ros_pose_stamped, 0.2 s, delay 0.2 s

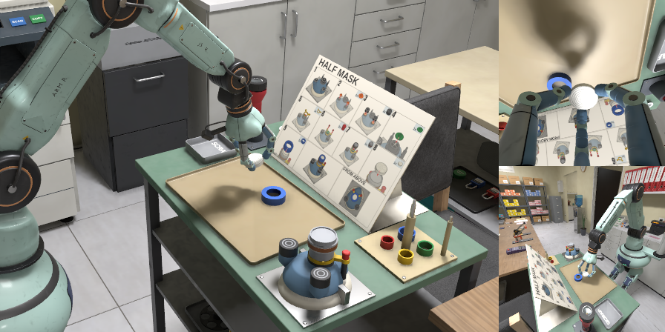R 554 55 100, 30 3 -95, 68 69 24, 41, tips 0 -27 146, 27 15 147, -24 14 147. Base. Camera -190 -1086 896, 46 72 -52, 85 -52 3
pose: {position: {x: 0.5543, y: 0.0552, z: 0.0997}, orientation: {x: 0.384, y: 0.910, z: 0.073, w: 0.135}}
gripper: {position: 0.0414}
thumb: {thumb_x: 0.0000, thumb_y: -0.0271, thumb_z: 0.1462}
index: {index_x: 0.0269, index_y: 0.0153, index_z: 0.1465}
middle: {middle_x: -0.0244, middle_y: 0.0139, middle_z: 0.1466}
base: {forward: 0.0000, left: 0.0000, turn_left: 0.000}

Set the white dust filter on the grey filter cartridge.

pose: {position: {x: 0.5380, y: -0.0346, z: 0.1347}, orientation: {x: 0.346, y: 0.913, z: 0.061, w: 0.207}}
gripper: {position: 0.0268}
thumb: {thumb_x: 0.0000, thumb_y: -0.0234, thumb_z: 0.1449}
index: {index_x: 0.0210, index_y: 0.0121, index_z: 0.1448}
middle: {middle_x: -0.0190, middle_y: 0.0109, middle_z: 0.1449}
